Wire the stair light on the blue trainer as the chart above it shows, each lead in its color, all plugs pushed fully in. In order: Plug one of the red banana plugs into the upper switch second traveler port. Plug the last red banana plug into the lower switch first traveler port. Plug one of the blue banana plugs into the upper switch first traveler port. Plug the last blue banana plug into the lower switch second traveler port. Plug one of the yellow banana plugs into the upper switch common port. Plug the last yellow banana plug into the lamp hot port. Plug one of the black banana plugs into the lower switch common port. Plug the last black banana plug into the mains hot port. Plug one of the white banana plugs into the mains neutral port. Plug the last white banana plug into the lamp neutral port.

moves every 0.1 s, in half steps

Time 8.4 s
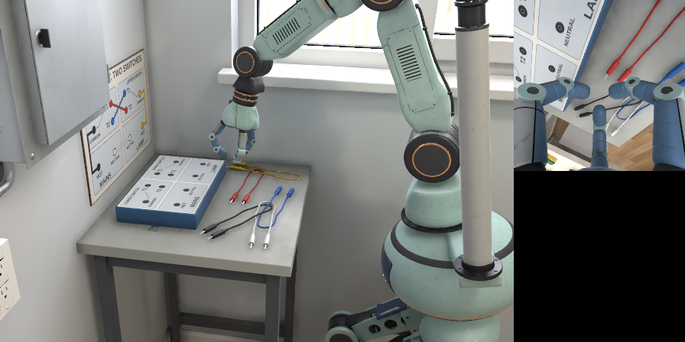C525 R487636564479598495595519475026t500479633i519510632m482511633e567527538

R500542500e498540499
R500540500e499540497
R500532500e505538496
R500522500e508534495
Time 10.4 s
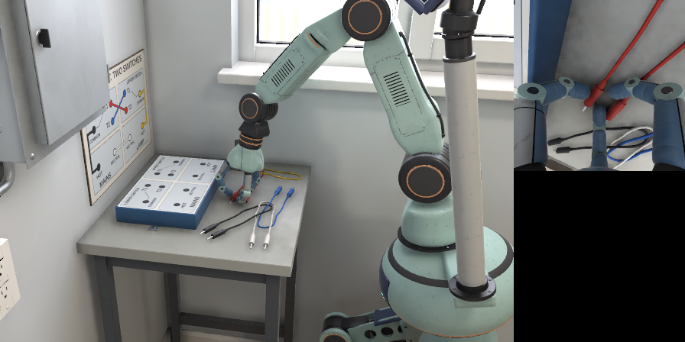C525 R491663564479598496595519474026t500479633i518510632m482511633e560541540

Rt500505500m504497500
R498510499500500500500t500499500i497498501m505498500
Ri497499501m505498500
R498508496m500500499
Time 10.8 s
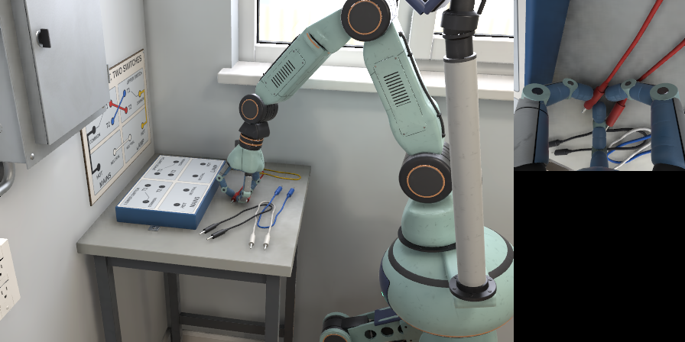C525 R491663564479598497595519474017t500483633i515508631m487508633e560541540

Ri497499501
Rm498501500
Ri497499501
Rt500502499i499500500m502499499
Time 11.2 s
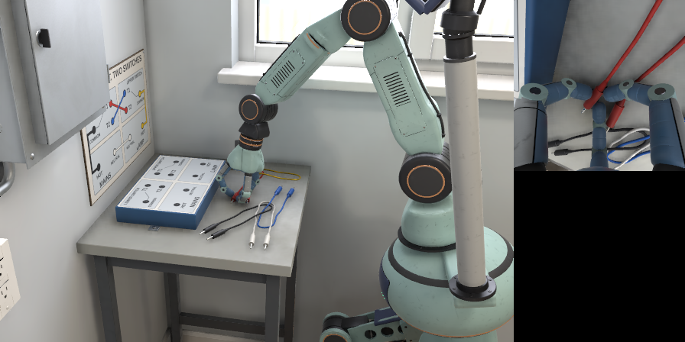C525 R491663564479598497595519474017t500481633i513507631m486508632e560541540

Rt500506498i496498498m507496496
Rt500508496i492496495m510494493
Rt500508495i491495494m510494493
Rt500508496
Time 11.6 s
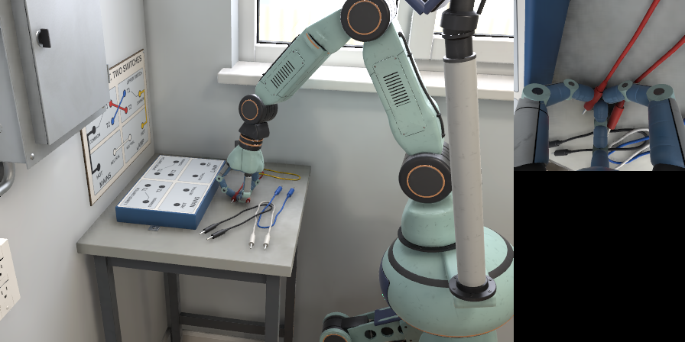C525 R491663564479598497595519474010t500484631i511507630m492507630e560541540

R498500499
R502488501498500499500i493495496
R508478510499500494500m504493496
R518476523499500490500
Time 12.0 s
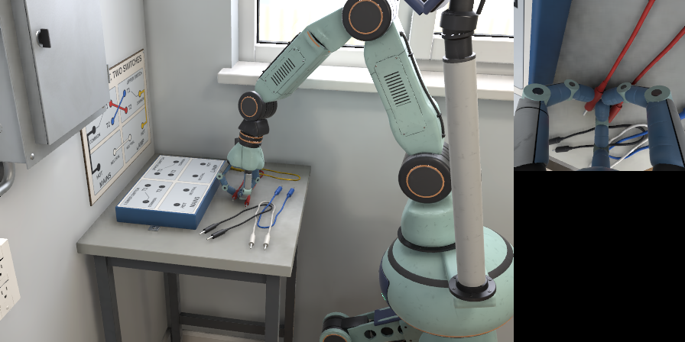C525 R492661565481598496595517474008t500485631i509507630m494508630e561541540

R528484534498500485500
R534494540498498480500t500507497i495495496m504494496
R532506539500498481500t500506498i496496497m503494497
R525516532500500486500i497496497m502495497
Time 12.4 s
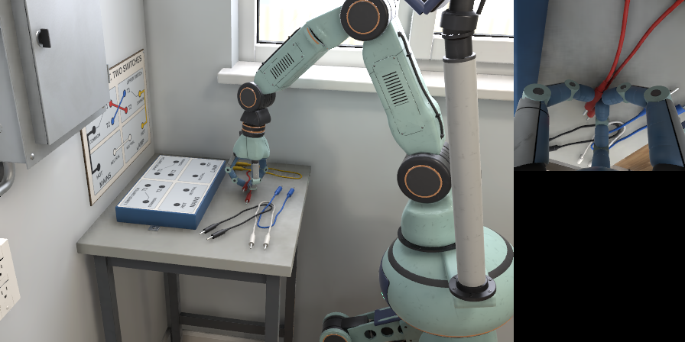C525 R499659573494600495597505475008t500485632i508507631m494508631e560542542

R516520520499500490500t500506497i496495496m503494496
R507518507
R502516501t500503498i498497498m501497498
R500512500t500500501i501500501m500500501
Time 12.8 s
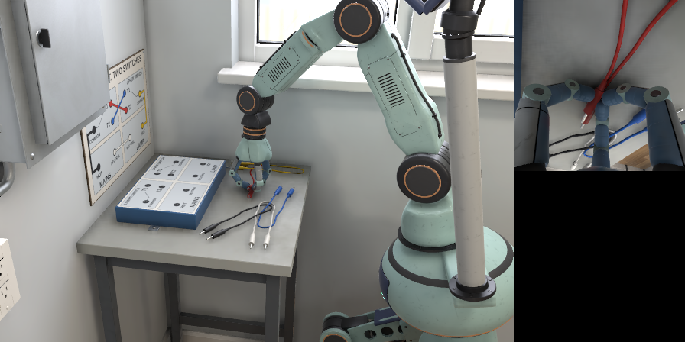C525 R501663576498600495597500475008t500485632i508508630m494508630e558543544

R500510500t500498501i503501501m498501501
Rt500497500i504501500m496502501
R501510498i503501500
hold
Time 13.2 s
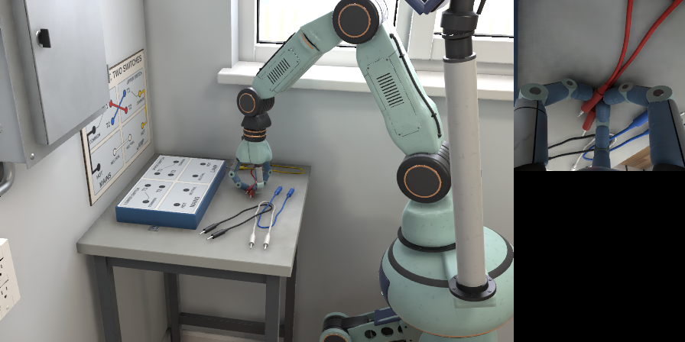C525 R501664576498600495597501475013t500482632i510509630m493509629e557544545

Ri502501501m497500502
Rt500500501i499497502m498495503
R498506499
Rm500495502
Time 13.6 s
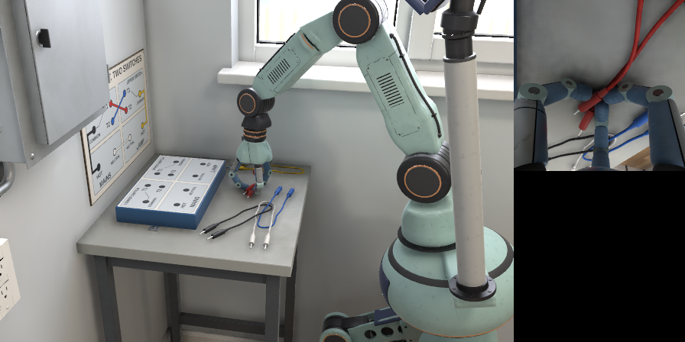C525 R501664576498600495597501475012t500481631i510508631m491508631e557544545

Ri498497502m502496501
Rm503496501
hold
Ri502499501m503496500
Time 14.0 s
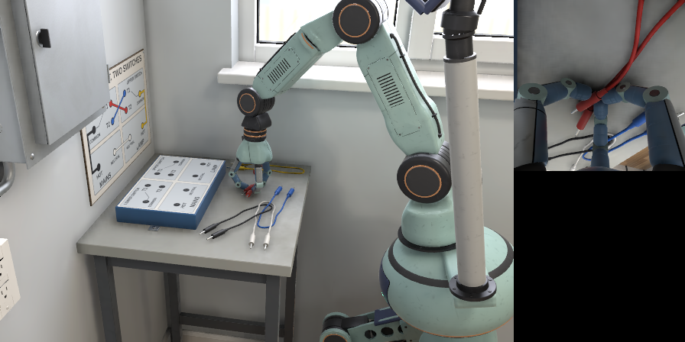C525 R501664576498600495597501475010t500481632i508507632m494506632e557544545

Rm503496500
Ri501499501m499498500
Rt500504499i497496498m503496497
Rt500507497i493494495m506494494
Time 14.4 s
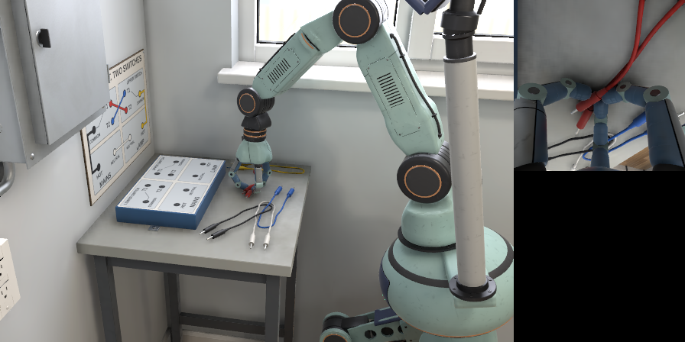C525 R501664576498600495597501475009t500481632i508507632m495505632e557544544

Rt500509496i490493493m509492492
hold
hold
hold
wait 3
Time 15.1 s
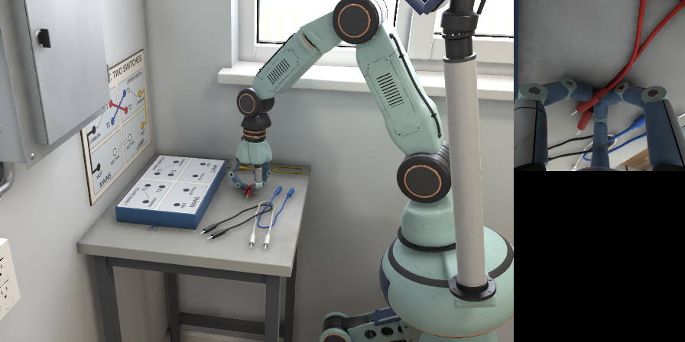C525 R501664576498600495597501475006t500482631i507506631m496504631e557544545

R501498498
R501490498t500509496i491493493m509493492
R499482497
R498476499500498500500
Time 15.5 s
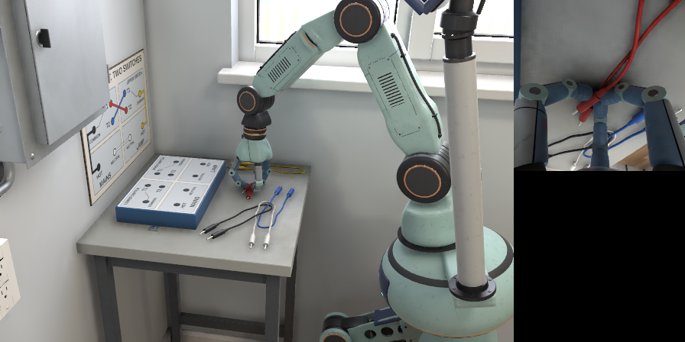C525 R501662576498600495597500475006t500482632i507505631m496504631e558543544

R493462500501488506500
R486448500501476513500
R472446499504460524500
R460456500507446530500
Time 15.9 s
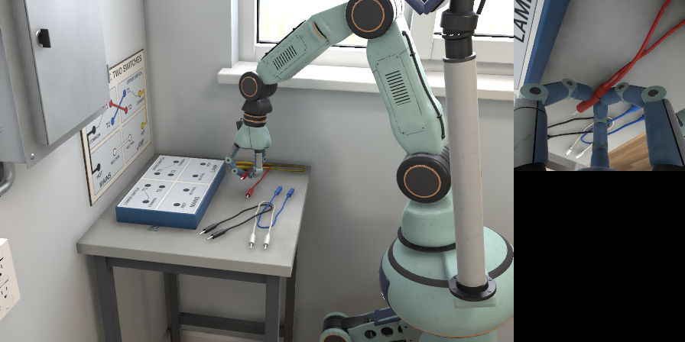C525 R497652575489599495599511493006t500482632i507505631m496504631e564540541

R452466501510442533500
R447470502512444534500
R445474501516446531500
R442476501518448531500
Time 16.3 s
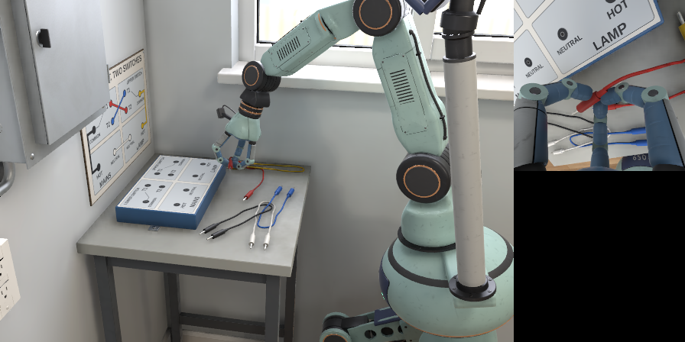C525 R485645576468594495587532537006t500482632i507505631m496504631e567538539

R441478500520450532500
R441480500521452530500
R443484500522456528500
R446486499525460528500
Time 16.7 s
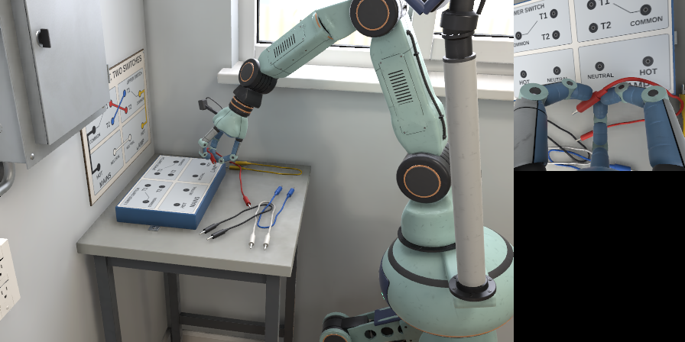C525 R473640575452587494563539567006t500482632i507505631m496504631e565539540

R448486500525464528500
R451486499524466525500
R453488499525468523500
R455490500525470523500
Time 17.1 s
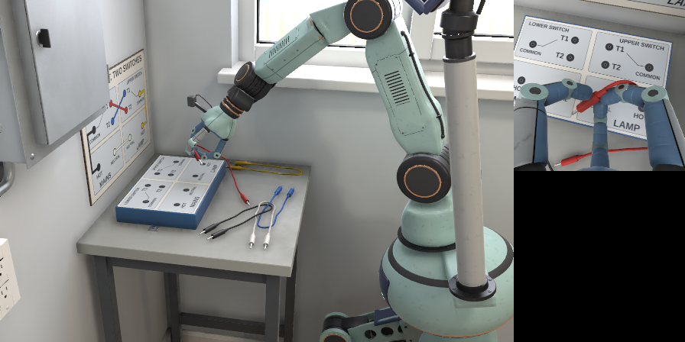C525 R462637575437578495535534588006t500482632i507505631m496504631e562541542

R456492498527472522500
R460494500525474521500
R460494500525474521500
R462494500528476520500
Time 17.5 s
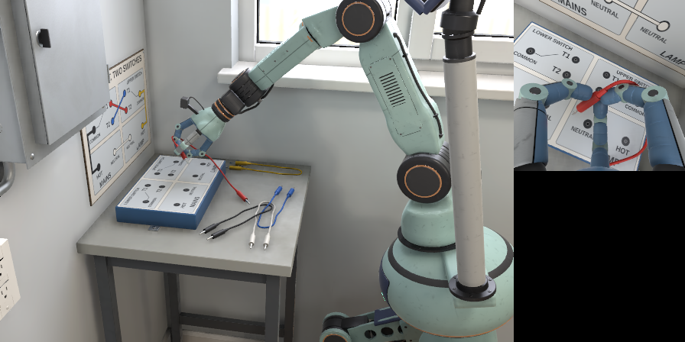C525 R451635575426567494508517598006t500482632i507505631m496504631e558543543

R465498499528478520500
R465500499528478520500
R467504500529480521500
R469506500529480521500
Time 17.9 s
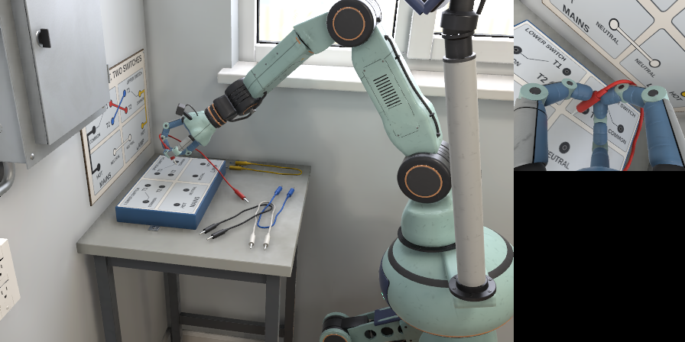C525 R442635575417556495491496600006t500482632i507505631m496504631e554546545

R475508498527484517500
R478512500522488514500
R486522500514492509500
R490528501506496506500
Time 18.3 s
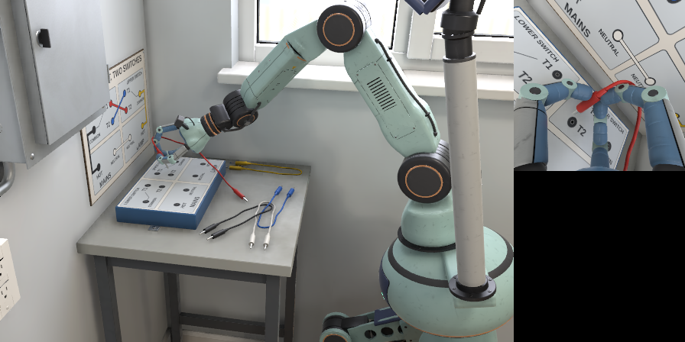C525 R438637575412548495483479596006t500482632i507505631m496504631e549549547

R494526498
R498518499
R500508500
hold
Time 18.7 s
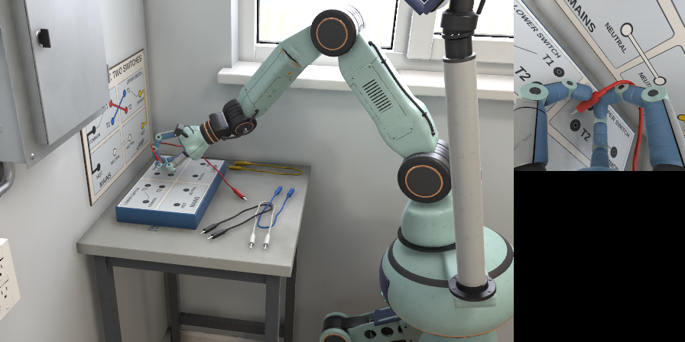C525 R437641575412547495483478596006t500482632i507505631m496504631e546551548

hold
hold
hold
hold
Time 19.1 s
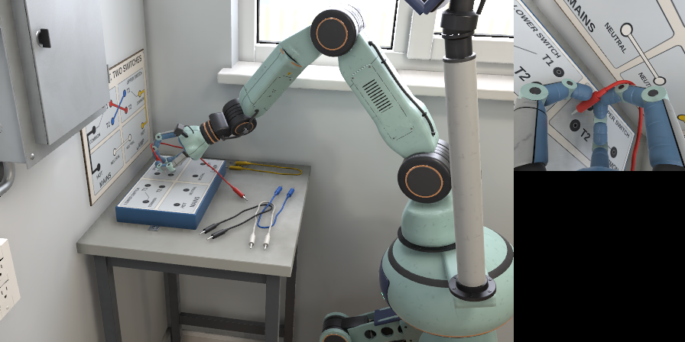C525 R437641575412547495483478596006t500482632i507505631m496504631e546551548

hold
hold
R502498504508496498500
R503496507515492498500
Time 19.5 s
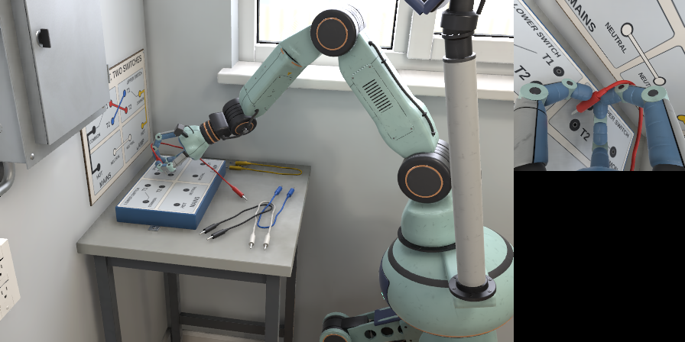C525 R437641576412548495482476595006t500482632i507505631m496504631e546551548

R505496508515490498500
R505496508514492497500
R504502505510494499500
R504508500503498499500
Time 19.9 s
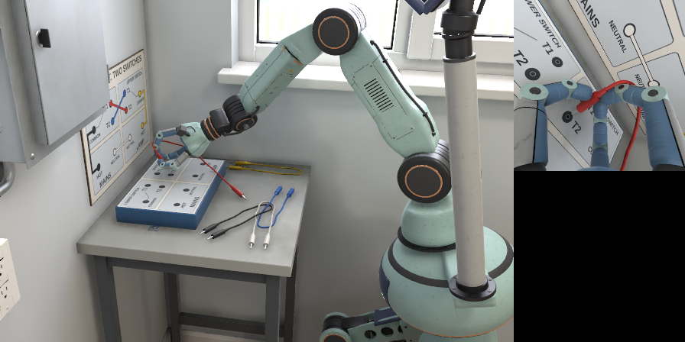C525 R438641577413549495476466591006t500482632i507505631m496504631e547551549

R504512500
R503512499
R500510500
R500508500
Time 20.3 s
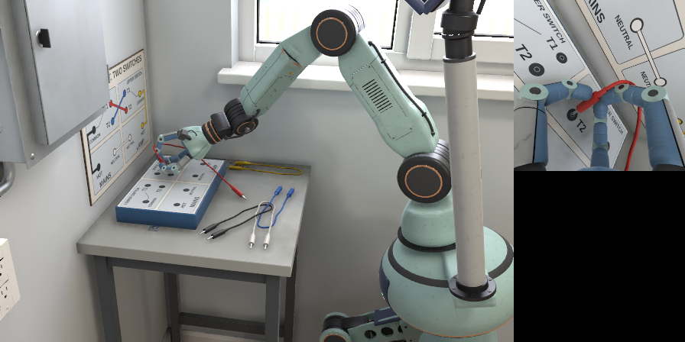C525 R439643577413549495476467591006t500482632i507505631m496504631e546551549

R506504502499502494500
R511500505498502489500
R516500505495504485500
R517500506495504485500
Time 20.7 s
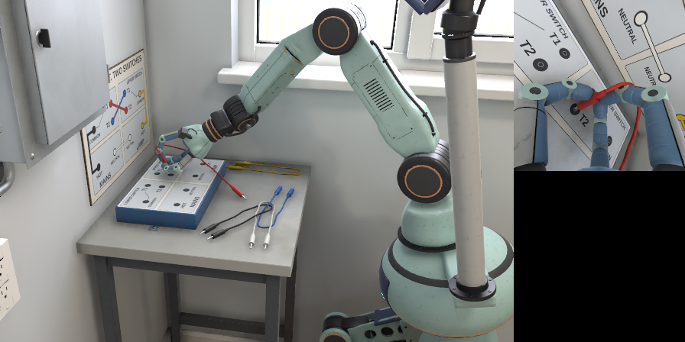C525 R441644578417555495475470592006t500482633i507505631m496504631e548550549

R517500506494504484500t500510494i490493493m510493492
R515502507494504484500
R510506504495504485500
R503508502497504486500
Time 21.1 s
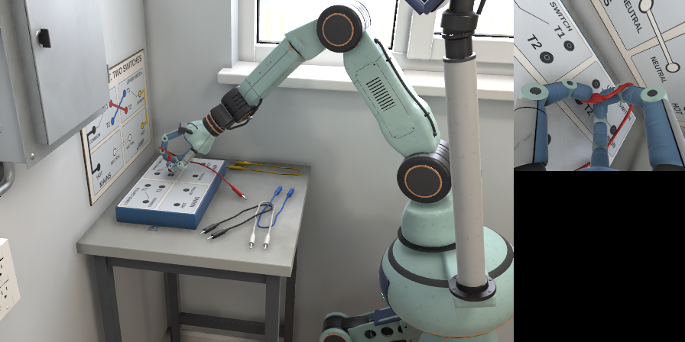C525 R443644579422563495475476594005t500482633i507505631m496504632e550549548

R501510503498504489500
R502510501498502492500
hold
hold
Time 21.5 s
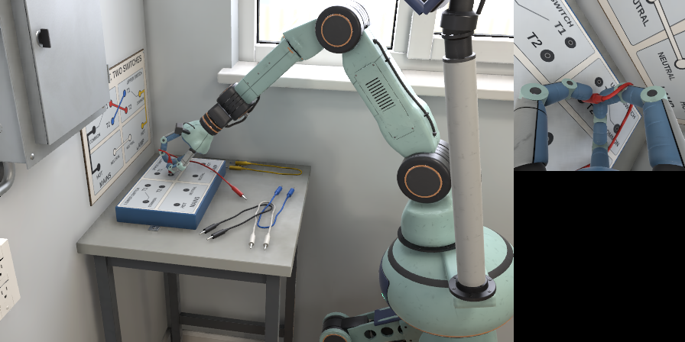C525 R443645579427568496476480595005t500482633i507505631m496504632e549549548

R502502501501500498500
hold
hold
hold
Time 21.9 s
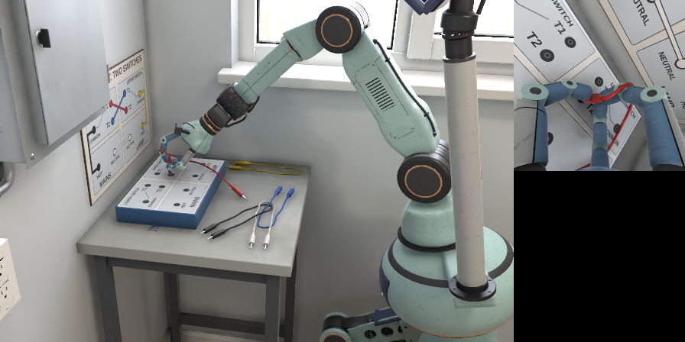C525 R443645579427568496476480595005t500482633i507505631m496504632e549549548

Rt500511494
R500500500t500507495i495496495m505496494
R500500500499500497500t500502498i504502499m494502499
R502498501500500493500t500497500i511505501m487506501
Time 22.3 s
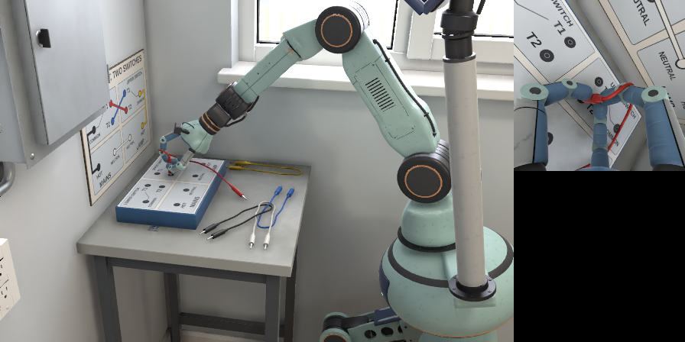C525 R443645579428569496476481595008t500482633i508506631m493505631e549549548

R504494498501498484500i512506502m486507501
R503488495502498475500t500497500i512505502m488506501
R500490496502500468500i510504502m495503501
R498492499502500463500i509504502
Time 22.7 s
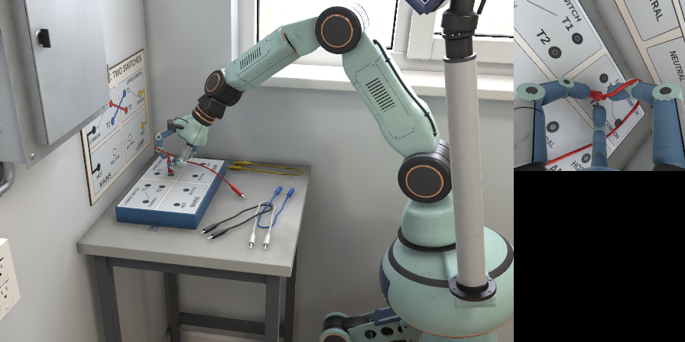C525 R445644578443582496471485595026t500478633i517510631m481511632e548549547

R497494501503500462500i508503502
R497496501503500462500
R497496498501500461500t500501500
R498496496501500461500i504502502
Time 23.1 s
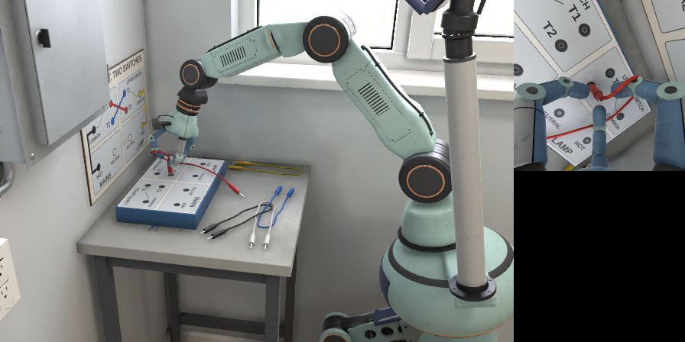C525 R446643579469595498468492595029t500478633i521512632m481511633e542555548

R498496496503500462500
R498498496502500463500i501501502
R499500497502500475500i500500501
hold
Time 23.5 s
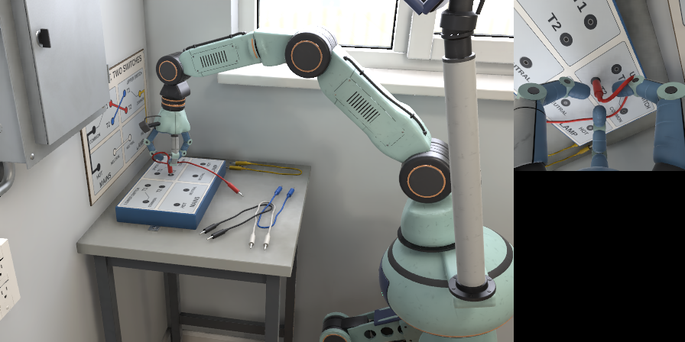C525 R446643579490599500468497595030t500479633i522513634m481511633e533563549

Ri498499500
Ri498499500
Ri498498500
Ri498498499
